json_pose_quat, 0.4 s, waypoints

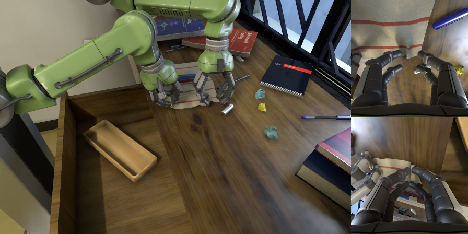R 415 -102 827, 35 21 -91, -93 15 -33, 0, tips 18 -4 148, 18 12 148, -18 5 149, -18 -7 148. L 533 -145 824, -3 -17 -99, 99 -16 0, 33, tips 18 24 147, 18 -24 146, -18 -23 146, -18 24 147. Base. Camera 265 -617 1256, 22 69 -69, 95 -30 0
{"right": {"position": [0.415, -0.102, 0.827], "rotation": [0.207, -0.652, 0.729, -0.038], "gripper": 0.000, "thumb": [0.018, -0.004, 0.148], "index": [0.018, 0.012, 0.148], "middle": [-0.018, 0.005, 0.149], "ring": [-0.018, -0.007, 0.148]}, "left": {"position": [0.533, -0.145, 0.824], "rotation": [0.055, 0.757, 0.647, -0.067], "gripper": 0.033, "thumb": [0.018, 0.024, 0.147], "index": [0.018, -0.024, 0.146], "middle": [-0.018, -0.023, 0.146], "ring": [-0.018, 0.024, 0.147]}, "base": [0.000, 0.000, 0.000]}

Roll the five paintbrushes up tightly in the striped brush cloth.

{"right": {"thumb": [0.018, 0.003, 0.145], "index": [0.018, 0.001, 0.144], "middle": [-0.018, -0.006, 0.143], "ring": [-0.018, 0.005, 0.144]}, "left": {"position": [0.540, -0.117, 0.858], "rotation": [0.056, 0.757, 0.647, -0.066], "gripper": 0.034, "thumb": [0.018, 0.025, 0.146], "index": [0.018, -0.025, 0.146], "middle": [-0.018, -0.025, 0.146], "ring": [-0.018, 0.025, 0.146]}}
